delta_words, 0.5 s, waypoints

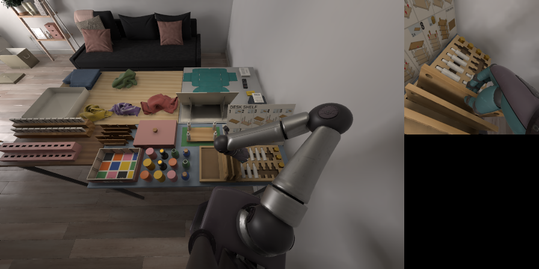R 206 724 309, 2 100 7, 100 -1 -2, 3, tips 16 37 124, 24 55 126, 7 56 125, -10 42 57, -21 38 54. Camera 868, 0 84 54, 100 0 0

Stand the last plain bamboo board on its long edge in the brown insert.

R down 14 away 1 tipnear 1 close 3t504537479i494479490m498480488r500500499l501501500
